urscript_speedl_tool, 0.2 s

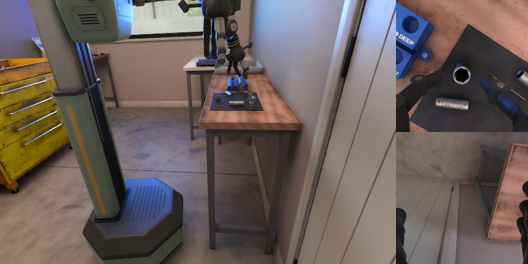R 50 65 604, 0 100 0, -5 0 100, 126, tips 0 -75 145, 23 74 147, 0 74 147, -23 74 147. L 214 221 1083, 32 94 14, 36 2 -93, 40, tips 0 29 145, 23 -102 129, 0 -28 147, -23 -101 131. Base. Camera 1128, -2 44 90, 100 5 0

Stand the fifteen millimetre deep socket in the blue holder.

speedl(in_tool([0.000, -0.003, 0.001, 0.00, 0.00, 0.00]), a=5) # right
rq_move(0) # right
set_thumb([0.000, 0.000, 0.000]) # right
set_index([0.000, 0.000, 0.000]) # right
set_middle([0.000, 0.000, 0.000]) # right
set_ring([0.000, 0.000, 0.000]) # right
speedl(in_tool([-0.066, 0.226, -0.036, -0.06, 0.04, 0.05]), a=5) # left
rq_move(174) # left
set_thumb([0.000, 0.000, 0.000]) # left
set_index([0.000, 0.000, 0.000]) # left
set_middle([0.000, 0.000, 0.000]) # left
set_ring([0.000, -0.005, -0.005]) # left
set_base([0.000, 0.000, 0.00])
